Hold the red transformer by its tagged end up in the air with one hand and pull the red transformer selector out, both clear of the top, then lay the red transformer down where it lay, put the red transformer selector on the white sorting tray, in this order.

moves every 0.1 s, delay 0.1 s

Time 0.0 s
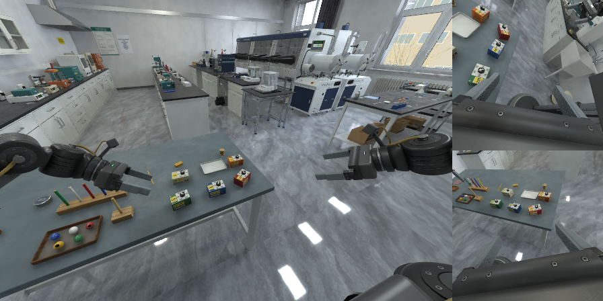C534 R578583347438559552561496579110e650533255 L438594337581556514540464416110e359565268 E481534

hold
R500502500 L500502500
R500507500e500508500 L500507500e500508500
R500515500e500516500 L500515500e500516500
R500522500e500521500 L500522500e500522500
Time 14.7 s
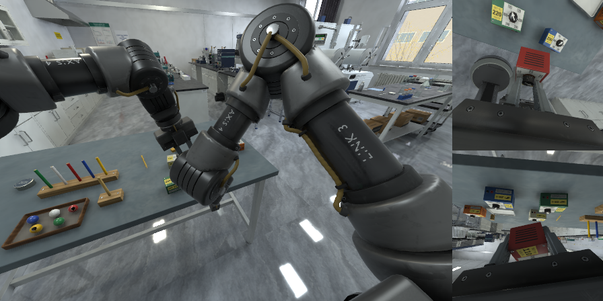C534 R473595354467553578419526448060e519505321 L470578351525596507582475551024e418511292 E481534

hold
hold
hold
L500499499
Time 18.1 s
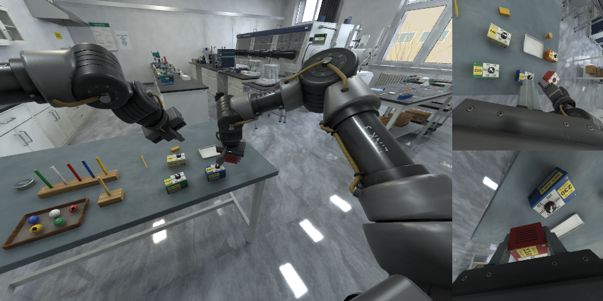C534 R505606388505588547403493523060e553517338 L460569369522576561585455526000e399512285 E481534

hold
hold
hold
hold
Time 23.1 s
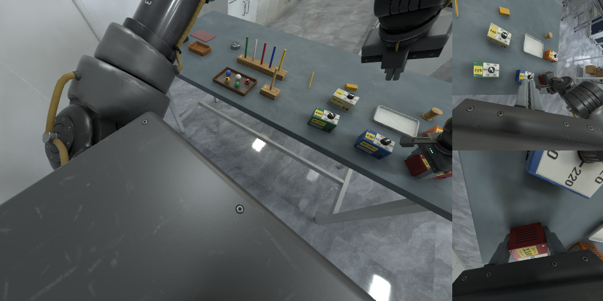C560 R661621300533594496514500599060e624530249 L602560335564576510564455438009e500503348 E542560

L483521499498500502540
L475530499497500503500
L466538498496500504500
L460545497495499504500
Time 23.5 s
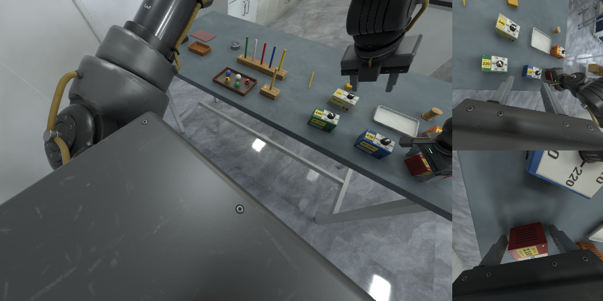C560 R661621300534594496514499599085e623530250 L594570335561579508566455440056e497506353 E542560

R499499500 L456548496495499504500e479522521
R498496500 L455548495495499505500e478522520
R496491500 L454548494495499505500e478524519
R494485500 L454548493494499505500e478527518
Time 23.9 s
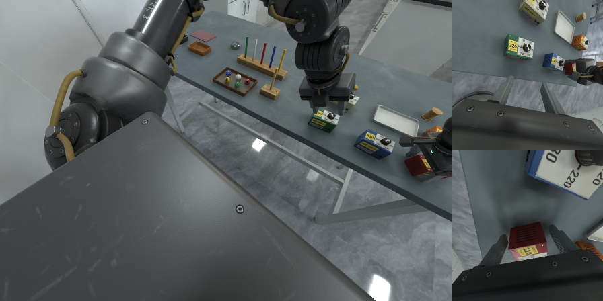C560 R661620300534594496514499599085e624529249 L576590333556583503570455444056e488516362 E542560

R492478501 L455548494495498505500
R490474501500500501500 L455549495495497505500
R488474500502501502500 L456550496496497505500
R486475499505503503500 L457552497496496505500
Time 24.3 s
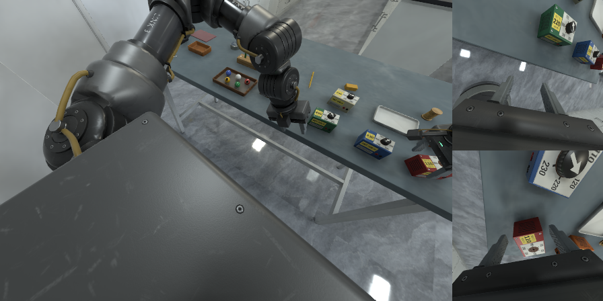C560 R657611301534594496514499599085e623523248 L557611331551586499575456450056e479528369 E542560

R483479497508505506500 L458552499497495505500e483536509
R480484494511507508500 L460551500497494505500e482533507
R478488492515509511500 L460552502498493506500e481538507
R477491492517510513500 L460552503499492506500e480540503
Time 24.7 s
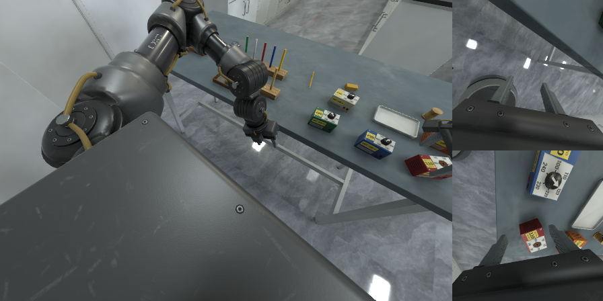C560 R649602299526596507523487597085e626516239 L539633330544590498581459458056e471543373 E542560

R475491492518510515500 L458553503499491506500e477539502
R474492491518510516500 L459553502499491505500
R474491491517511517500 L459552502500491505500
R475491491516511519500 L458551501501490506500
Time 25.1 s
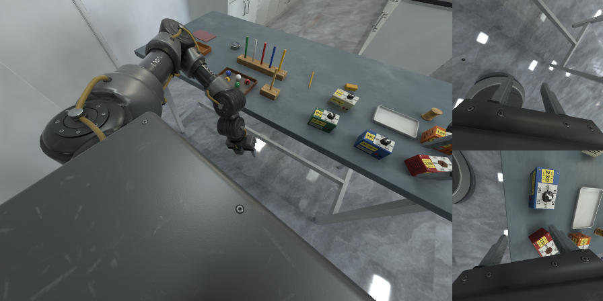C560 R639599296508595529541470586085e636518218 L522656332537593502589466470056e461561374 E542560

R475491491515510520500 L457550500501490506500
R475491490514509520500 L456551499501490507500e477533492
R474490490514509521500 L454550499502490507500e478531490
R474489490513509522500 L453549498503490507500e471535486
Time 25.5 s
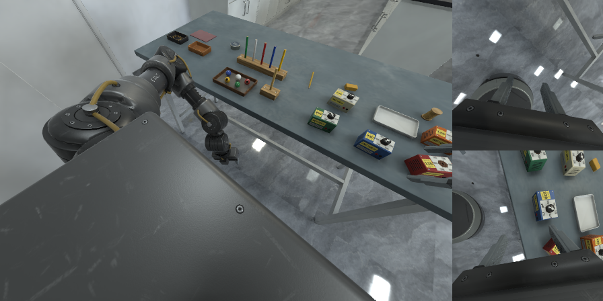C560 R628594292489586549562467572085e642526199 L504677332527596508595475483056e450576371 E542560

R475490490512508522500 L453546497503490507500e469535483
R474489490512507522500 L451546497503489507500e473531482
R475489490511506523500 L451545496504489507500e479528483
R475489489510506524500 L450545495505489507500e476530479
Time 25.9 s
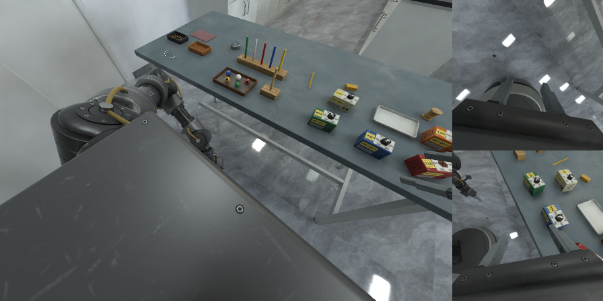C560 R618590288471570566578478558085e644536182 L483697331515598516599486497056e439590365 E542560

R476488489509505524500 L450542495506490506500e476528478
R475488489509504525500 L447542495506490506500
R476488489509503524500 L449539494506490506500
R478489489508502523500 L452536494506491505500e485525476
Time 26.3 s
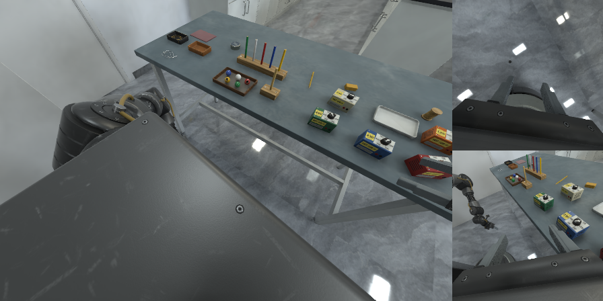C560 R607585283456548576586499551085e642545168 L462715329502597525599495511056e431602356 E542560

R482490491506501520500 L459529495506493504500e486521478
R485492493505500516500 L466523496505494503500
R490495495503500510500 L479515497503496502500
R495497497502500506500 L488509498502498501500
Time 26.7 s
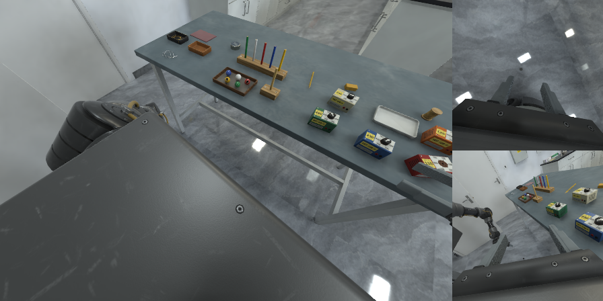C560 R601581280447530580585517550085e640551161 L447726327494595532598499521056e426611348 E542560

L495504499
L498501499
hold
hold
hold
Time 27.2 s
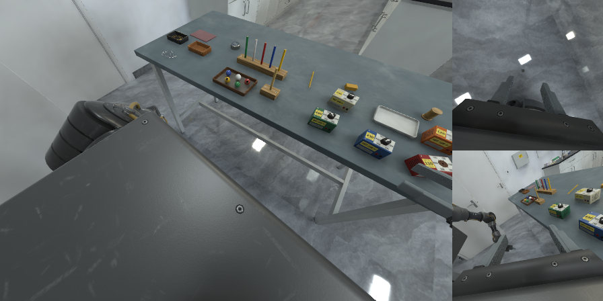C560 R599580279446525580584520550085e639552159 L443729326493594533598500522056e426613346 E542560

hold
R500501500 L501500501
L501501501
hold
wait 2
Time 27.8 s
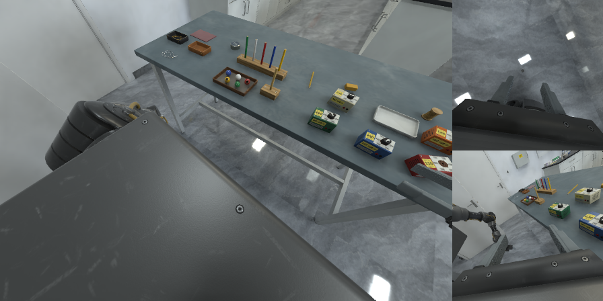C560 R599580279446525580584520550085e639552159 L444729327493594533597499522056e426613346 E542560

hold
R500503500 L500502500
R500506500e500504500 L500506500e501507500
R500510500e500509500 L500511500e501511500
R500514500e500514500 L501514500e500515500
R500518500e500517500 L500517500e500518500
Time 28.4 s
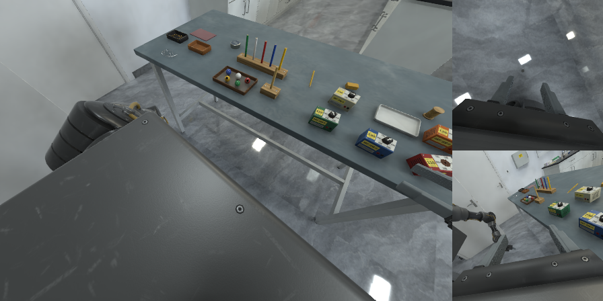C560 R599581279446525580584520550085e639553160 L444729327493594533597500522056e426614346 E542560

R500521500e500521500 L500521499e500521500
R500524500e500523500 L500524500e501523499
R500526500e500523500 L500526500e502524498
R500524500e500522500 L500524500e501523498
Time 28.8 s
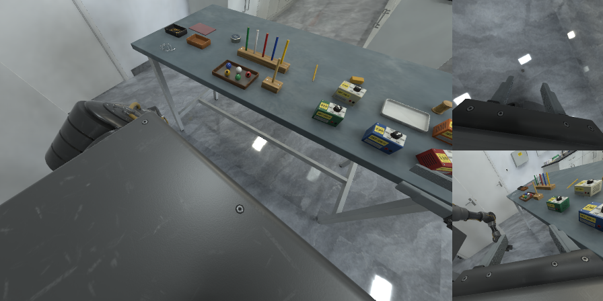C560 R599582279446525580584520550085e639552160 L444730327493594533597500522056e426613345 E542560

R500521500e500521500 L500521500e500521499
R500521500e500520500 L500520500e500521500
R500521500e500520500 L500520500e500521500
R500519500e500520500 L500520500e500520500
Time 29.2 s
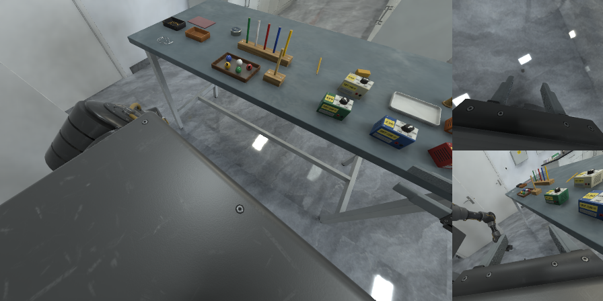C560 R599583279446525580584520550085e639554160 L444731327493594533597500522056e427615345 E542560

R500518500e500520500 L500519500e500519500
R500518500e500519500 L500518500e500519500
R500519500e500519500 L500519500e500519500
R500519500e500519500 L500519501e500520500
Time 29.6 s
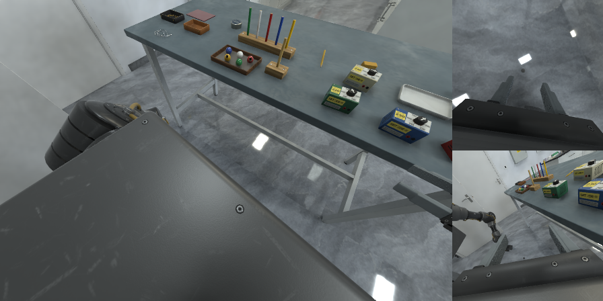C560 R599582279446525580584520550085e639553160 L444731327493594533598500522056e427614345 E542560

R499520500e500520500 L500519500e500520500
R499520500e500520500 L500519500e500520500
R500520500e500520500 L500520500e500520500
R500520500e500520500 L500520500e500521500
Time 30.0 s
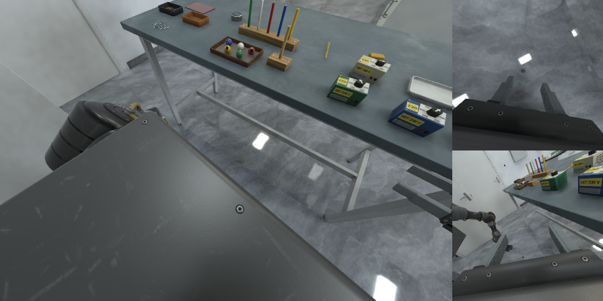C560 R599583279446525580584520550085e639553160 L444731327493594533597500522056e427614345 E542560

R500520500e500520499 L500520500e500521500
R500519500e500520499 L500520500e500520500
R500519500e500520499 L500520500e500520500
R500522500e500521500 L500521500e500521500
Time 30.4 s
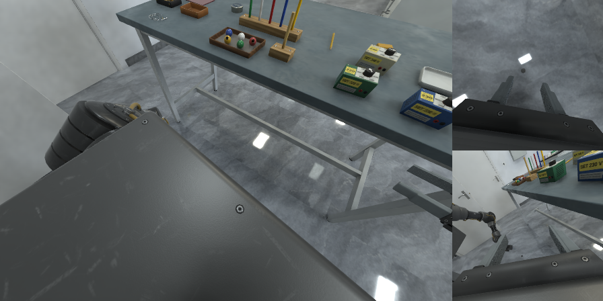C560 R599582279446525580584520550085e639553160 L444731327493594533597500522056e427614345 E542560

R500521500e500521500 L500521500e500521500
R500520500e500520499 L500520500e500520500
R500519499e500519499 L500519500e499519500
R500519500e500519500 L500519500e500520500
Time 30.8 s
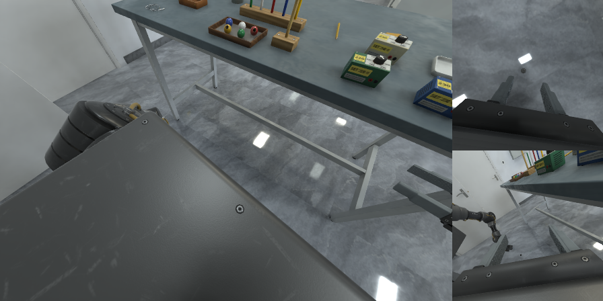C560 R599582279446525580584520550085e639553160 L444731327493594533597500522056e427614345 E542560

R500520500e500521500 L499520500e500521500
R500521500e500522500 L500521500e500522500
R500522500e500522500 L500522500e500522500
R500522500e500521500 L500522500e500522500
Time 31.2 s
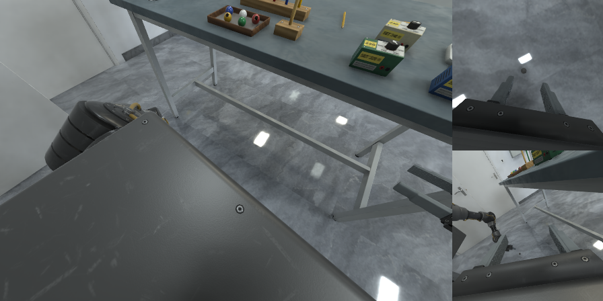C560 R599582279446526580584520550085e639554160 L444731327493594533597500522056e426615345 E542560

R500521500e500521500 L500521500e500522500
R500521500e500522500 L500521500e500522500
R500521500e500522500 L500521500e500522500
R500521500e500522500 L500521500e500522500
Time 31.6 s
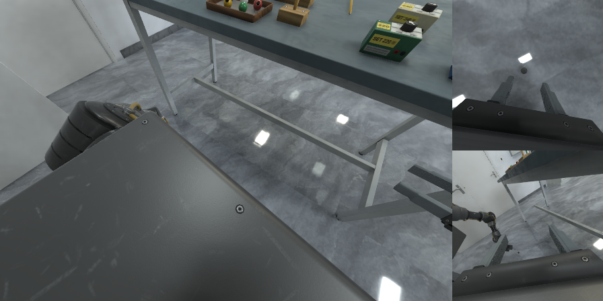C560 R599582279446525580584520550085e639552160 L444731327493594533597500522056e426614345 E542560

R500518500e500520500 L500518500e499520501
R500516500e500519499 L500516500e498518503
R500512500e500514499 L500512500e499513502
R500507500e500509499 L500507500e500508500
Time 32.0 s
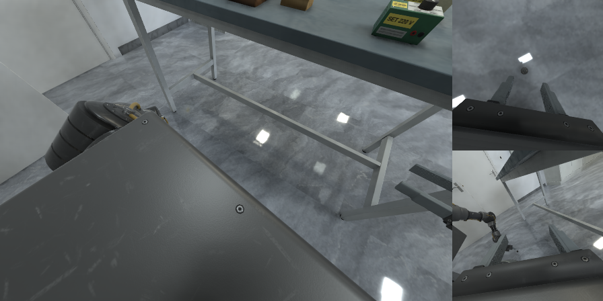C560 R599581279446525580584520550085e639552160 L444729327493594533598500522056e426613346 E542560

L500503500e500503499
Le500502499
R500501500
hold
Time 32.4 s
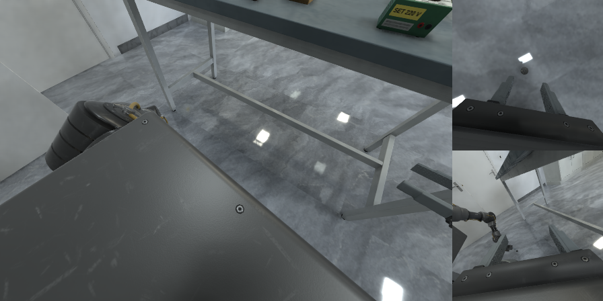C560 R599580279446526580584520550085e639552160 L444729327493594533598500522056e426613346 E542560

hold
L499505502
L497510504
L496518508
L495524511
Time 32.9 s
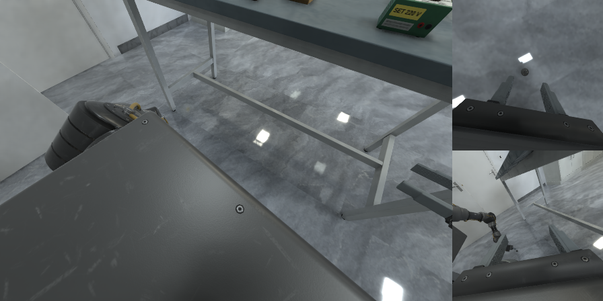C560 R599581279446525580584520550085e639552160 L443732328493594533597500522056e426614345 E542560

L494527512
L495527511
L496524508
L497520504
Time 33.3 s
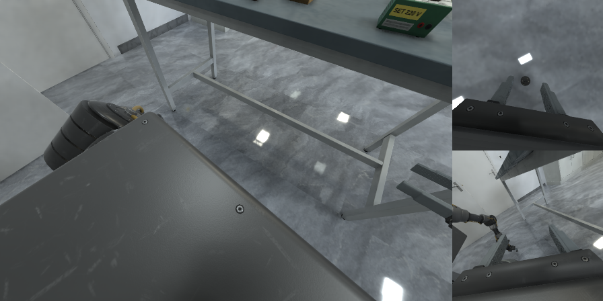C560 R599581279446526580584520550085e639552160 L441743333493594533598500522056e429619341 E542560

L499514502
L500508500
L501504500
hold
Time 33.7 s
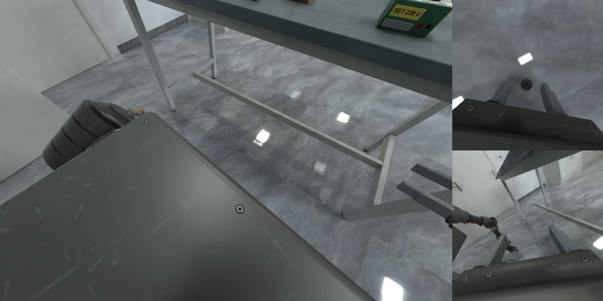C560 R599581279446526580584520550085e639552160 L440748333493594533598500522056e431623337 E542560

L500500500
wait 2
L499502499
L499504499
L500505499
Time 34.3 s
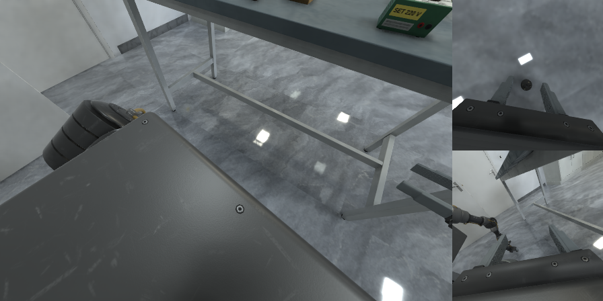C560 R599581279446525580584520550085e639552160 L440749333493594533598500522056e431623336 E542560

L500504500
L500504499
L500504500
L500504500
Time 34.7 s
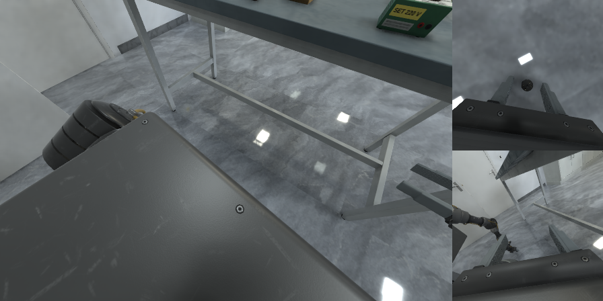C560 R599581279446526580584520550085e639552160 L440751333493594533598500522056e432625335 E542560

L500504500
L500504500
L500504500
L500500500
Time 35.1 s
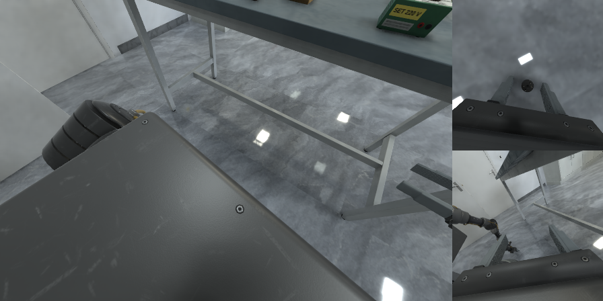C560 R599581279446525580584520550085e639552160 L440752333493594533598500522056e433626333 E542560

hold
hold
hold
hold
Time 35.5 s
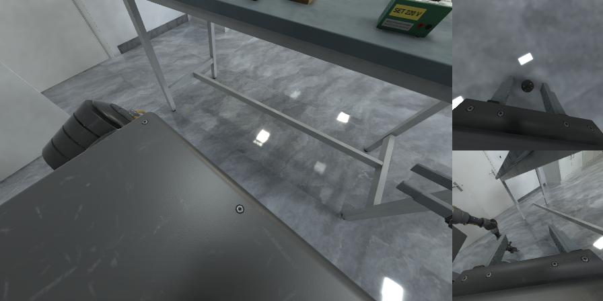C560 R599581279446525580584520550085e639552160 L440752333493594533598500522056e433626333 E542560

hold
L500500500500500500460
L500500500500500501460
L500499500500500501460
L501499500500499500462
hold
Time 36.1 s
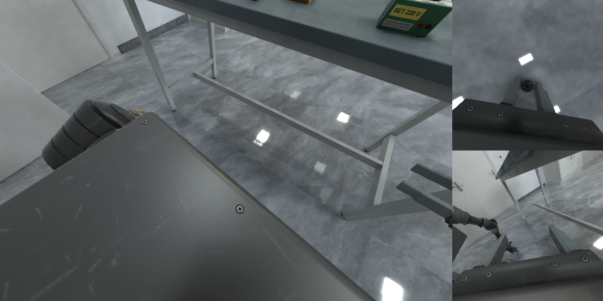C560 R599581279446525580584520550085e639552160 L440752333492594533598500522024e433626333 E542560

L500500500500500500500
hold
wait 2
R500499500 L500499500
R500496500e500496500 L500496500e500496500
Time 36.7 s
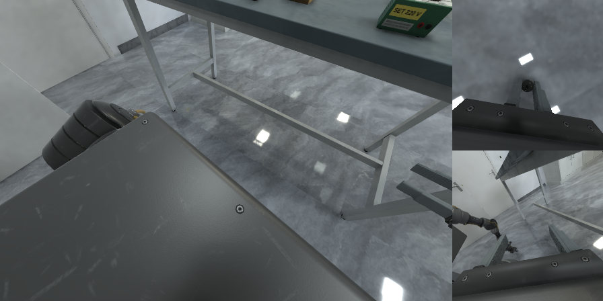C560 R599581279446526580584520550085e639552160 L440752333492594533597500523023e433626333 E542560

R500492500e500492500 L500492500e500492500
R500488500e500488500 L500489501e501488499
R500485500e500485500 L500485500e501485499
R500481500e500481500 L500481500e500481499
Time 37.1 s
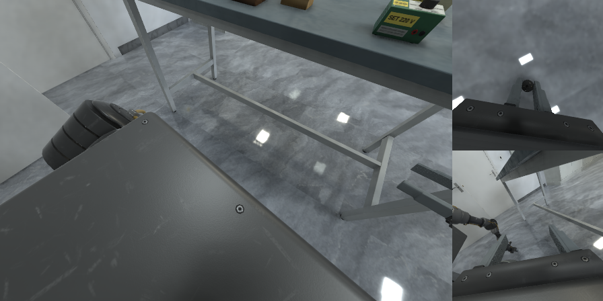C560 R599580279446525580584520550085e639553160 L440752333492594533597500523023e433627334 E542560

R500477500e500478500 L500477500e499478501
R500474500e500476500 L500474500e498475503
R500473500e500476499 L500473500e497474504
R500475500e500477500 L500476500e499476502
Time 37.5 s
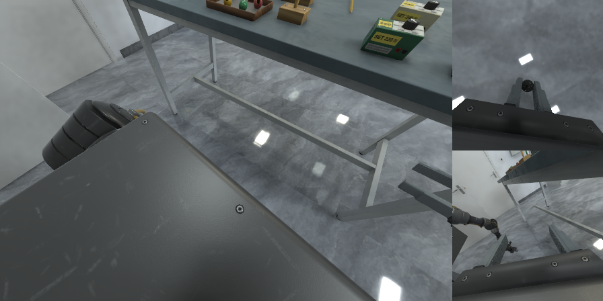C560 R599579279446526580584520550085e639553160 L440751333492594533597500523023e432627334 E542560

R499479500e500479500 L500479500e501479500
R500478500e500479500 L500478500e500478500
R500477500e500478500 L500477500e499477500
R500477500e500477500 L500478500e500478500
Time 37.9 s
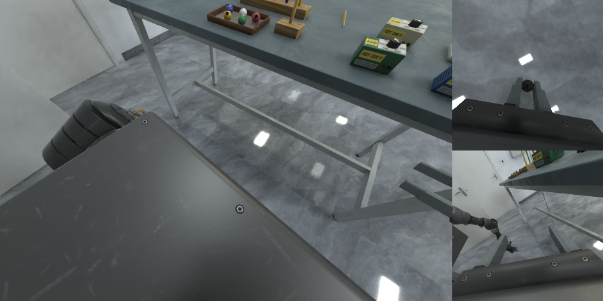C560 R599579279446525580584520550085e639553159 L440750333492594533597500523023e432626335 E542560

R500479500e500478500 L500479499e501479499
R500479500e500478500 L500479500e500479500
R500479500e500479500 L500479500e500479500
R500479500e500480500 L500480500e500479500
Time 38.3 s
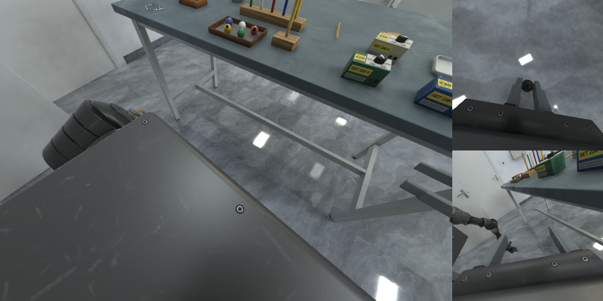C560 R599579279446525580584520550085e639552159 L440750333492594533597500523023e432626335 E542560

R500481500e500480500 L500480500e501480499
R500479500e500479500 L500478500e500479500
R500478500e500478500 L500478500e500478500
R499477500e500478500 L500478500e500478500
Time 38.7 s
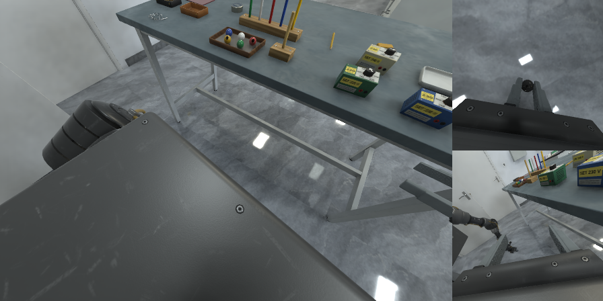C560 R599579279446525580584520550085e639553159 L440750333492594533597500523023e432626335 E542560

R500479500e500479500 L500479499e500479499
R500479500e500478500 L500478500e500478500
R500478500e500477500 L500478500e500478500
R500478500e500478500 L500479500e500479500
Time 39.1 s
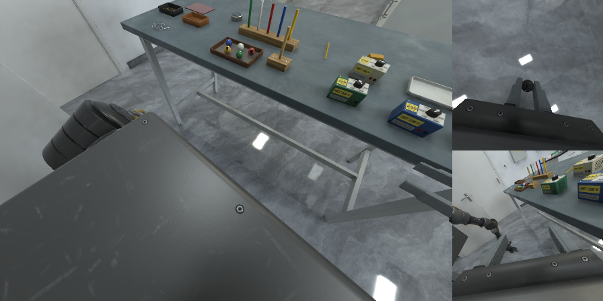C560 R599579279446525580584520550085e639553160 L440750333492594533597500523023e432626335 E542560

R500479500e500480500 L500480500e500480500
R500480500e500480500 L500480500e501480499
R500479499e500479500 L500478500e500478500
R500478499e500478499 L500478500e500478500
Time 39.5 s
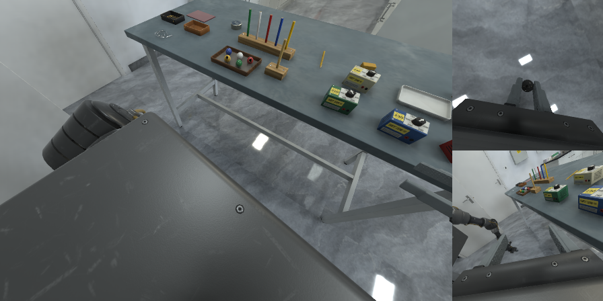C560 R599579279446526580584520550085e639553160 L440751333492594533597500523023e432626335 E542560

R500477500e500478500 L500478500e500478501
R500478500e500479500 L500479500e500479500
R500480500e500479500 L500480500e500480499
R500480500e500479500 L499479500e500479499
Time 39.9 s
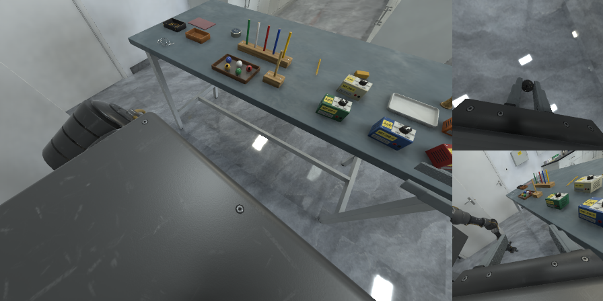C560 R599579279446526580584520550085e639553159 L440750333492594533597500523023e432626335 E542560

R500479500e500479501 L500479500e501479499
R500481500e500479501 L500480500e501480498
R500484500e500480501 L500484500e503483496
R500488500e500485501 L500488500e502487497
